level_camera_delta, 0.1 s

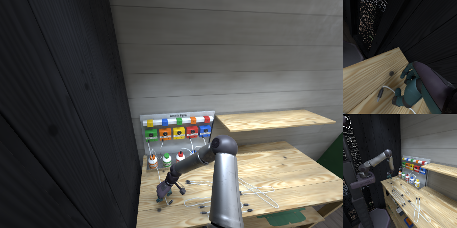R -41 842 402, 8 99 12, -85 13 -50, 17, tips 17 23 107, 17 68 108, 6 43 75, -10 40 66, -21 39 59. Base. Camera 930, 0 47 88, 100 0 0

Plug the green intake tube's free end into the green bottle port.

R504506499497478491498t500503500i500499500m500500500r500500500l500500500 B500500500
